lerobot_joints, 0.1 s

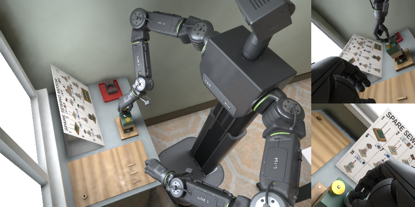R joints 59 69 -110 123 5 -59 103, 390 -279 174, 0 0 -100, 98 -19 0, 9, tips 12 28 104, 20 50 105, 5 50 105, -9 36 47, -18 35 43. L joints 93 42 -133 107 28 6 46, 443 63 256, 7 -28 -96, -24 92 -29, 19, tips 13 -23 105, 20 -55 106, 6 -55 105, -8 -34 55, -18 -33 50. Torso joints 940. Base. Camera 661 303 1220, -34 -44 -83, -85 52 8
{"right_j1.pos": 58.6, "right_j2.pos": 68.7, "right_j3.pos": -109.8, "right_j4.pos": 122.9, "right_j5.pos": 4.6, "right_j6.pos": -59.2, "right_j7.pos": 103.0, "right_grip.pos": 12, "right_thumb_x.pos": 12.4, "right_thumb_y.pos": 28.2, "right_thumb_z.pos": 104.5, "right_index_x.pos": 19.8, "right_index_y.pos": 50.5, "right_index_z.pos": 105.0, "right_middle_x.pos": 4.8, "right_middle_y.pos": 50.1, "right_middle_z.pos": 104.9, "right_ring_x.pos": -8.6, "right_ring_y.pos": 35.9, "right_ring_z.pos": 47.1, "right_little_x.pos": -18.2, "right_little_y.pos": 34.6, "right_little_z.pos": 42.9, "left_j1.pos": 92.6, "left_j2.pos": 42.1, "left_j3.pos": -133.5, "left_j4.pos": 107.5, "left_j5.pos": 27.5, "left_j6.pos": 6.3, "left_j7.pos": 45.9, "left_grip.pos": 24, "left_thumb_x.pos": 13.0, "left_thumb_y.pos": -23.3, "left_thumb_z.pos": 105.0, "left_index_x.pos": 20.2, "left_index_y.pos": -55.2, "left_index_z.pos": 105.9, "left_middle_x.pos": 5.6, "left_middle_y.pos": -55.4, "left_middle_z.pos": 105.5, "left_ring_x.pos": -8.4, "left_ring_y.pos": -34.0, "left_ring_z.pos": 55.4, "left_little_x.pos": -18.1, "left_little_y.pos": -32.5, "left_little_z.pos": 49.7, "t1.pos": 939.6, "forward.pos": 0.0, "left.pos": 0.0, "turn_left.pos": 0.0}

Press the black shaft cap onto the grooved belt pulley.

{"right_j1.pos": 58.4, "right_j2.pos": 68.6, "right_j3.pos": -109.8, "right_j4.pos": 122.7, "right_j5.pos": 4.5, "right_j6.pos": -59.1, "right_j7.pos": 103.1, "right_grip.pos": 17, "right_thumb_x.pos": 12.4, "right_thumb_y.pos": 25.6, "right_thumb_z.pos": 104.5, "right_index_x.pos": 20.1, "right_index_y.pos": 52.9, "right_index_z.pos": 105.0, "right_middle_x.pos": 4.8, "right_middle_y.pos": 52.6, "right_middle_z.pos": 104.7, "right_ring_x.pos": -8.9, "right_ring_y.pos": 35.4, "right_ring_z.pos": 47.3, "right_little_x.pos": -17.9, "right_little_y.pos": 34.6, "right_little_z.pos": 42.9, "left_j1.pos": 92.6, "left_j2.pos": 42.1, "left_j3.pos": -133.5, "left_j4.pos": 107.4, "left_j5.pos": 27.5, "left_j6.pos": 6.3, "left_j7.pos": 46.0, "left_grip.pos": 25, "left_thumb_x.pos": 13.1, "left_thumb_y.pos": -22.7, "left_thumb_z.pos": 105.0, "left_index_x.pos": 20.2, "left_index_y.pos": -55.1, "left_index_z.pos": 105.9, "left_middle_x.pos": 5.6, "left_middle_y.pos": -55.5, "left_middle_z.pos": 105.4, "left_ring_x.pos": -8.5, "left_ring_y.pos": -34.0, "left_ring_z.pos": 55.4, "left_little_x.pos": -17.9, "left_little_y.pos": -32.5, "left_little_z.pos": 49.7, "t1.pos": 939.6, "forward.pos": 0.0, "left.pos": 0.0, "turn_left.pos": 0.0}
